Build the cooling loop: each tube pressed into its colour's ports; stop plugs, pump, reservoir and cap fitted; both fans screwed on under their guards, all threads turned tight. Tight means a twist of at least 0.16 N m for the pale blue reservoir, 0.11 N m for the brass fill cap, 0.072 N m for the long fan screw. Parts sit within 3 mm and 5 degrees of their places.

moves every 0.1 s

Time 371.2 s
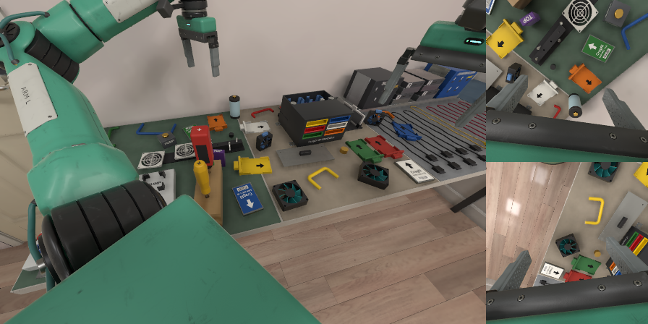C546 R583543326500600500425500567110e619504240 L470550396499600499426500568110e398526346

R500499498 L500499498
L503499496
L507499494500500500460
L516499488500500500460e508499506
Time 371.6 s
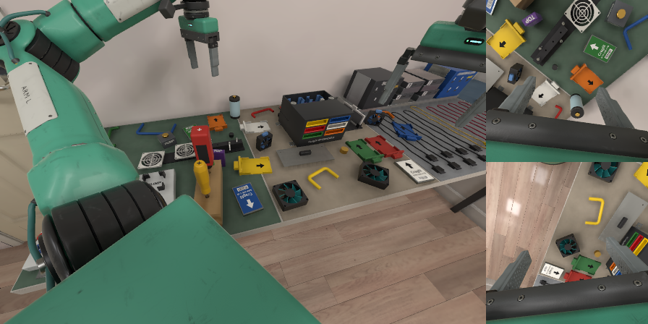C546 R583543326500600500425500567110e619503240 L472550395499600499426500567078e398526346

L525500481500500500460e511501509
L533502476500500500460e516500512
L539501473501500500477e520497513
L538501473
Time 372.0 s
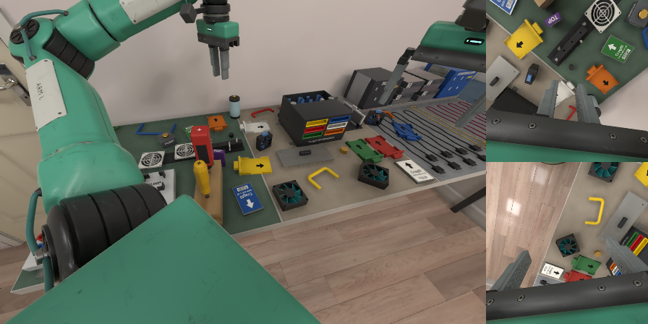C546 R584543326500600500426500567110e619503240 L485551386499600500426499568026e404526351

L533501475
L524500481
L515500488
L508500494
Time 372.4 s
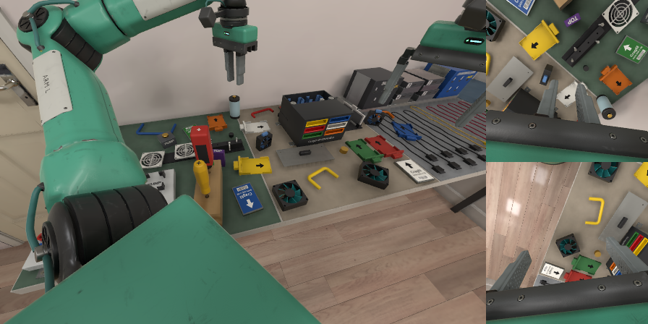C546 R583543326500600500426500567110e618503240 L496552378499600500426499568026e410522353

hold
L500499498
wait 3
L500498498
L500497497
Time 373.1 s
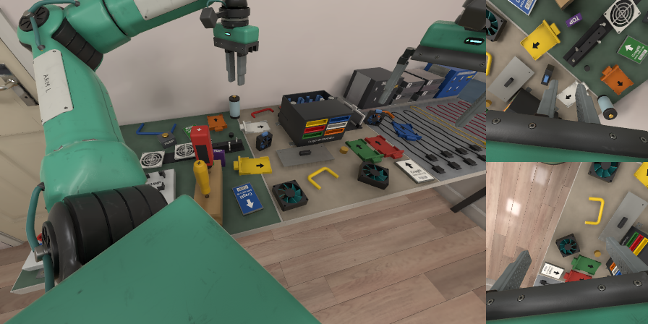C546 R583543326500600500426500567110e618503240 L496552378499600500426500568026e410521353

hold
hold
hold
B500501503
B498505510
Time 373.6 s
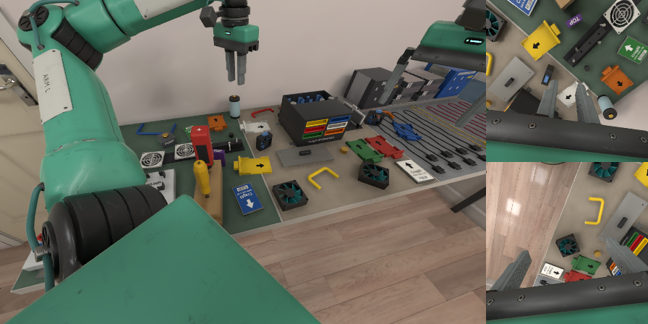C546 R583543326500600500426500567110e618503240 L496551378499600500426500568026e410521353

B496510519
B495514529
B493519539
B491523548
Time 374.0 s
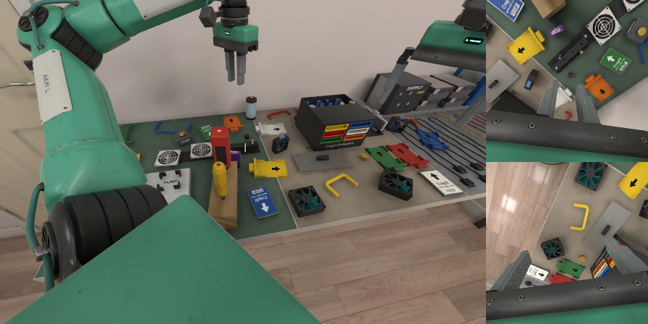C546 R583543326499600500425499567110e618503240 L496551378499600500426499568026e410521353

B489527556
B488529563
B487532569
B485535574
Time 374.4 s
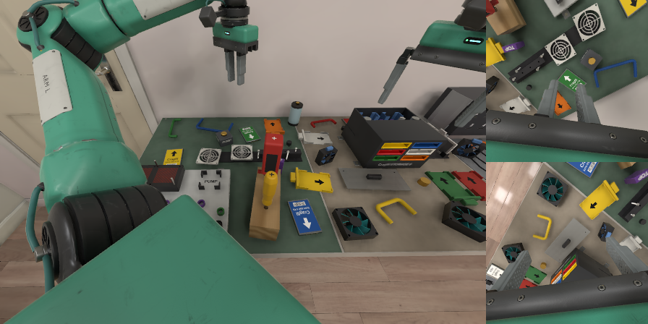C546 R583543326500600500425500567110e618503240 L496551378499600500426500568026e410521353

B484537578
B484538581
B484538582
B483538582
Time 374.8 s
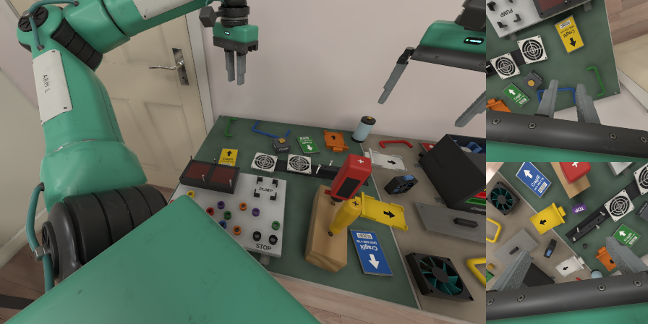C546 R583543325500600500425500567110e618503240 L496551378499600500426500568026e410521353

B484538580
B485537578
B485535574
B486532569
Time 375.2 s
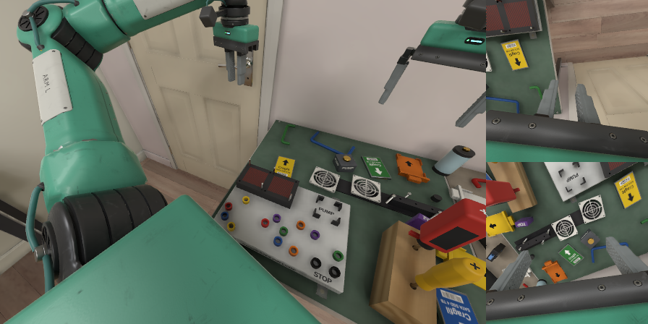C546 R583543325500600500426500567110e619503239 L496552378499600500426500568026e410521352

B488529563
B490526556
B491523548
B493519539
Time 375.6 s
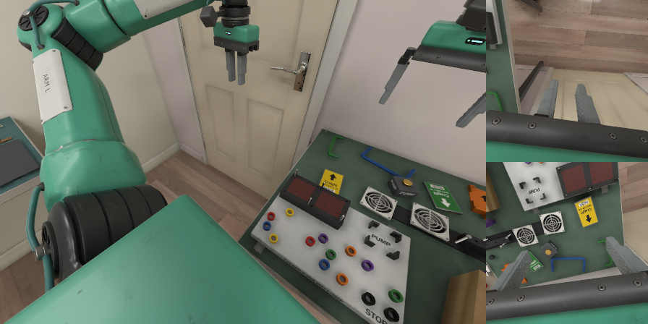C546 R584543325500600500426500567110e619503240 L497551378500600500426500568026e411521353

B494514530
B496509520
B498504510
hold
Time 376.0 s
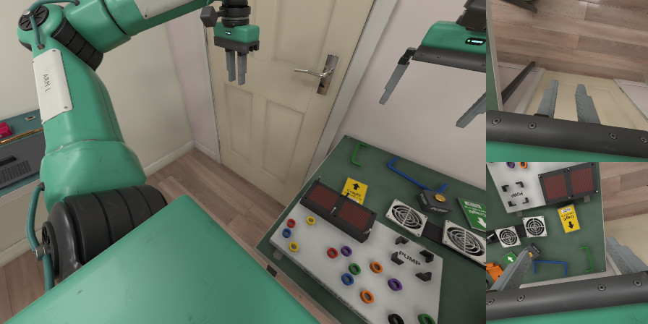C546 R584543325500600500426500567110e619503240 L497551378500600500426500568026e411521353

hold
hold
hold
hold
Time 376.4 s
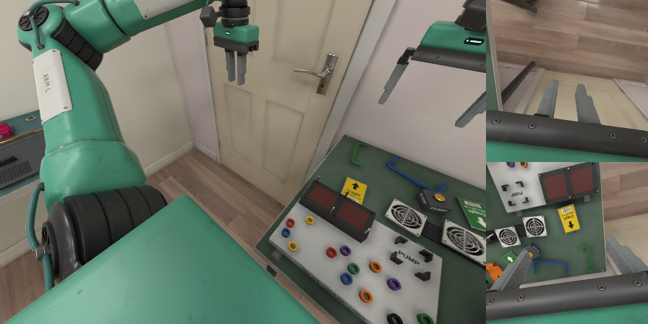C546 R583543326500600500426500567110e618503240 L496551378499600500426500568026e410521353

hold
hold
R502500497500502500500 L503499495500502499500
R504501496501505500500 L506500492500505499500
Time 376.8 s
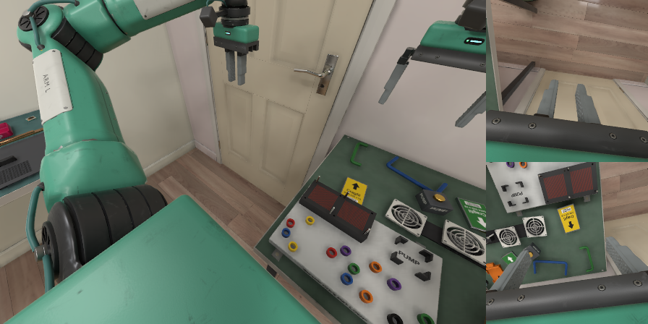C546 R584543325500600500426500567110e619503240 L497551377500600500427500568026e410521353

R508503493501510500500 L512501486501509498500
R511504491501514499500 L518501481502513496500
R513505489501517499500 L522502477502516495500
R514505489502518500500 L523502475502517495500e507495502
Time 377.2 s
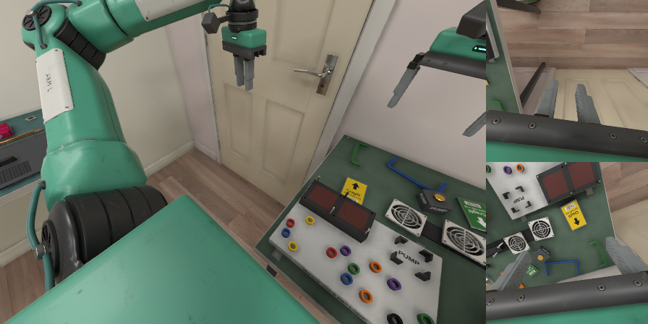C546 R587545323501600501438499578110e621503236 L502552372504600501438502578026e412521354

R515506489502519500500 L524503474503518495500e509493502
R516506489502519500500 L524502474503518495500e510493502
R515506489502519500500 L524502474503518495500
R515506489502519500460 L524503474503518495500
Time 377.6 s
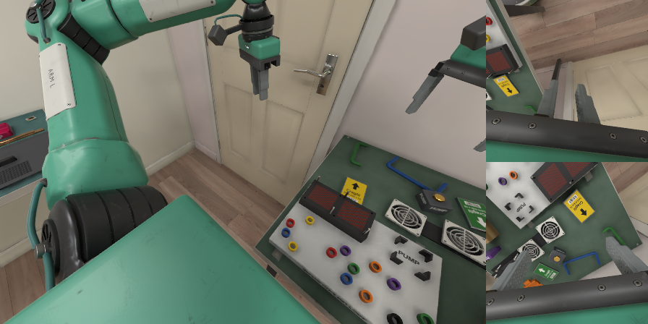C546 R594548319501600504465497594110e625503229 L514554360513599503464502593026e416518355

R515505489502519500460e505497486 L524503474504518495500
R514505489502519500460 L524502475505518495500
R514505489502519500460 L524502474505518495500
R515507489502519500460 L524502474505517495500e516491502
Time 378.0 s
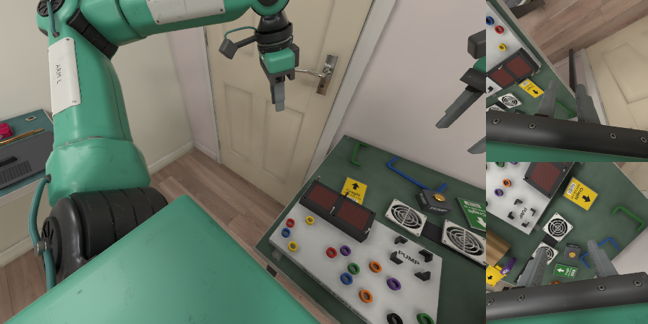C546 R601551315503600506493494600049e628502223 L524555350521598505490497599026e421516356

R516506489502519500479 L524502475505517496500e517488501
R515506489502519501500 L524502474506517496500
R515505489503519501500 L524502474506518495500
R515506490503519501500 L524502474506518495500
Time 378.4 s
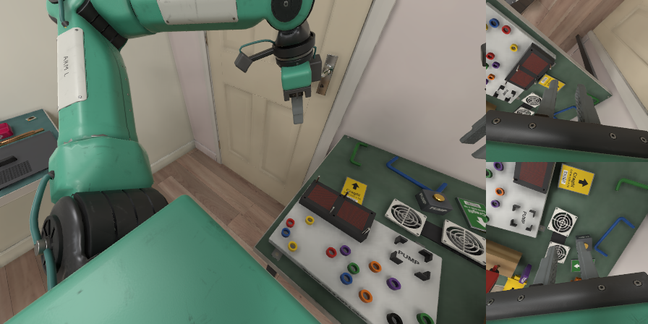C546 R607554311504600509522491597028e630502216 L535557339528596507515488598026e429511357

R515506490502519501500 L523503475507517496500
R515506490502519501500e503499488 L524502475507517496500e523489500
R516506490503519501500 L524502475507517496500
R515505489503518501500 L523502474508516496500
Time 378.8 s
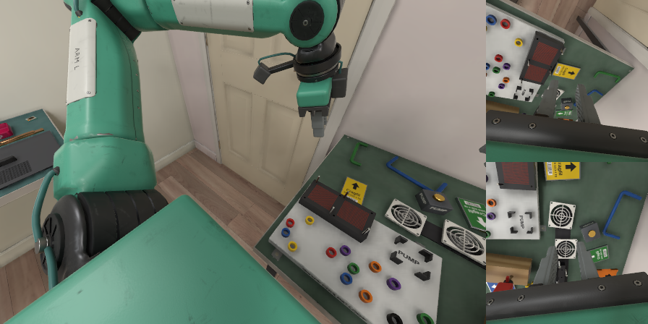C546 R614557307505599511549488587028e632502210 L545558329536593509539477589026e438507357

R515506490502518501500 L523502474508516496500
R515506490502519501500 L524502475509517496500e528490498
R515506491503519501500 L524502475509517496500e528489497
R515506491503519501500 L523502474509516496500e529490496
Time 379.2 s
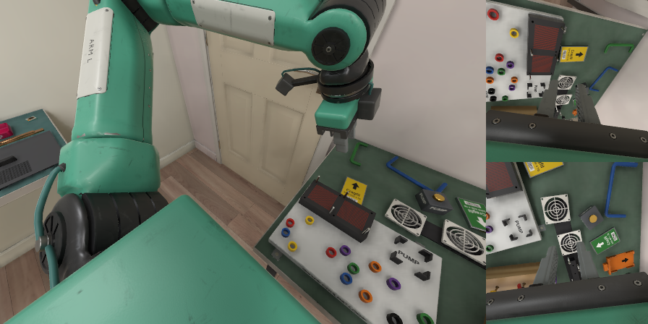C546 R620559304506599513568487572028e634503204 L554559320542590511555465576026e450502357

R515506491503519502500 L523502475509516496500e530492496
R514506491503519502500 L523502475510516497500e531492495
R515506491503519502500 L523502475510515497500e532491493
R515505491503519502500 L523502475510515496500e532492491
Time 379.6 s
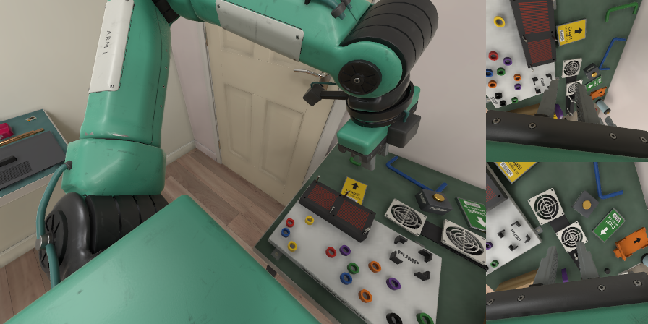C546 R627563300507599515588487546028e635504199 L566561308550586512570452552026e463498354

R515505492503518502500 L523502475511515496500e531492491
R515506492503518502500 L523502476511515497500e531493489
R515506492503519502500 L520502478510513497500
R515506492503519502500e501501492 L517501481508511497500
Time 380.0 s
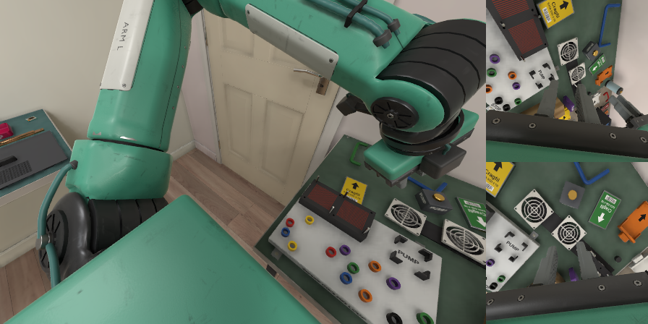C546 R634565297508598518597488519028e636505194 L575562298556581514576442528026e476494349

R514505492503519502500 L511500487506508498500
R514505493503519502500 L506500492504505499500
R515506493503518503500
R515506493504518503500 L500499499
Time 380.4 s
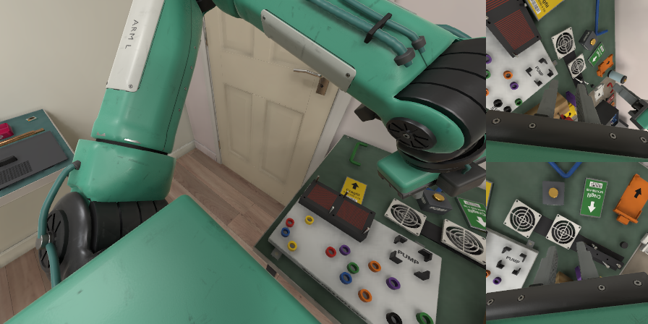C546 R641568294509598520599492491028e637506190 L579562294559579514577439518026e481493347

R515506493504519503500e507512492
R515506493503519503500e508514493
R515506493503518503500
R515506494503518503500
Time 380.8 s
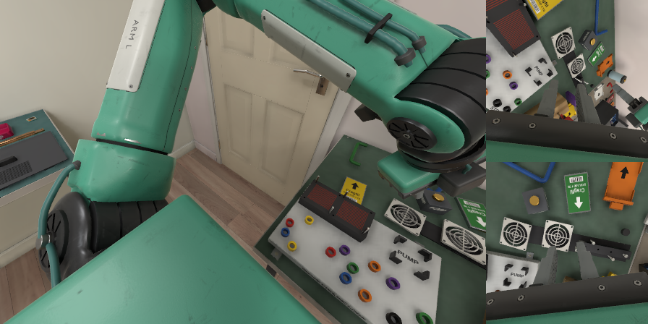C546 R647571292510597522594498467028e639511186 L579562294559579514577439518026e481493347

R515505494504519503500
R515506494504519503500e505511494
R515506494504518503500e507516494
R515506494503518503500
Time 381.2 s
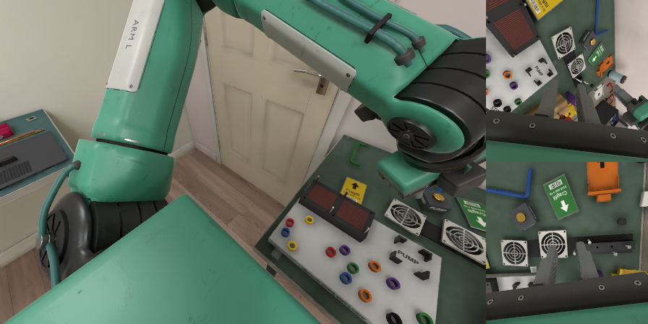C546 R655574289512596524580506440028e641515183 L579562294559579514577439518026e481493347

R515506494504518504500
R515505495504518504500
R516505495504519504500
R516506495504519503500
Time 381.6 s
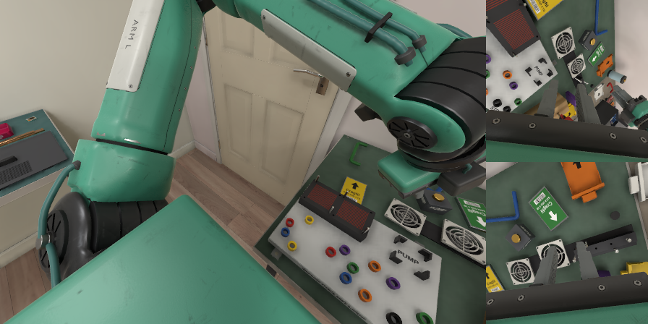C546 R662577287512596526560514421028e642518180 L579562294559579514577439518026e481493347

R515506495504518504500e505513496
R515506495504518504500e506515497
R516506495504518504500
R515506496504518504500
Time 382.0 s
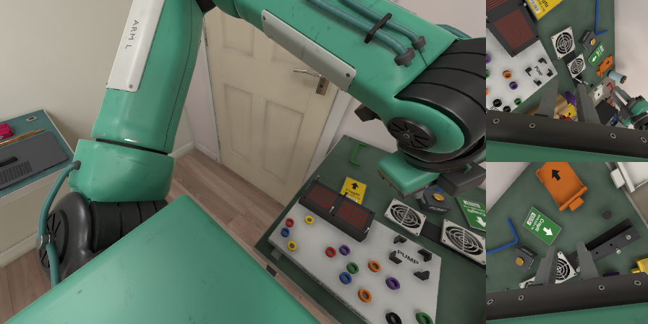C546 R670581285514595529535522409028e644523178 L579562294559579514577439518026e481493347

R515505496504518504500
R516506496504518505500
R516506496505518505500
R516506496505518505500
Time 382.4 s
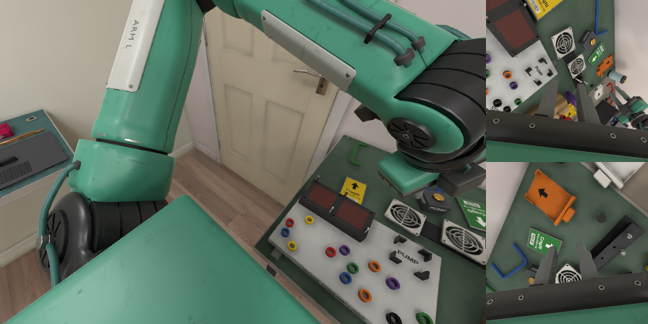C546 R676583283514594530512529405028e645525176 L579563294559579514577439518026e481494347

R516505496504518504500
R516505496504518504500
R516506496504518505500
R516506496505518505500
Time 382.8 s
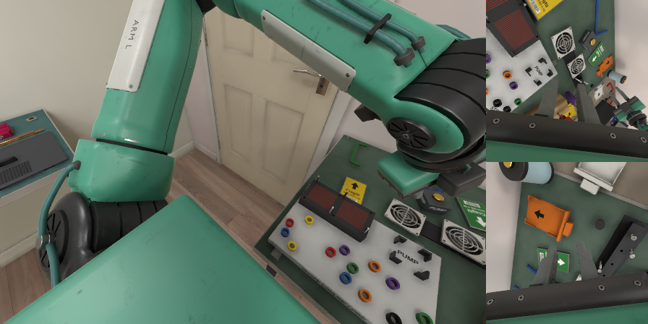C546 R684586282516593532484535408028e645527176 L579562294559579514577439518026e481494347

R516506497505518505500e504512502
R516506497505517505500
R516506497505517506500
R515505497505518506500
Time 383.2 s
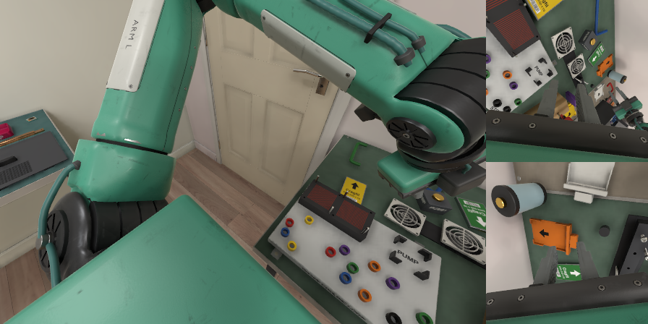C546 R692590280517592535454539420028e646531175 L579562294559579514577439518026e480493347

R516505497505518505500
R516506497505517505500
R516507498505517506500
R517506498505518506500
